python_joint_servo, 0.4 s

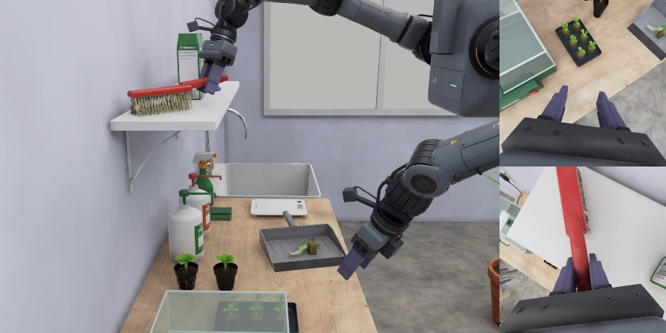R joints 115 11 -111 62 -63 24 -72, 681 -45 551, 31 26 -91, 64 -77 0, 26. L joints 25 87 -66 129 -27 -19 -111, 345 305 229, 37 -33 -87, -67 -74 0, 54. Torso joints 694. Base. Camera 526 1186 688, 3 -96 -27, -100 -3 -1
right.servo_j([2.015, 0.194, -1.935, 1.074, -1.099, 0.418, -1.261])
right.gripper.move(0.026)
left.servo_j([0.444, 1.518, -1.153, 2.243, -0.467, -0.325, -1.936])
left.gripper.move(0.054)
torso.move(0.694)
base.move(0.000, 0.000, 0.000)

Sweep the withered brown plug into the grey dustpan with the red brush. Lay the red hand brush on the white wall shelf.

right.servo_j([2.009, 0.190, -1.939, 1.069, -1.100, 0.420, -1.263])
right.gripper.move(0.000)
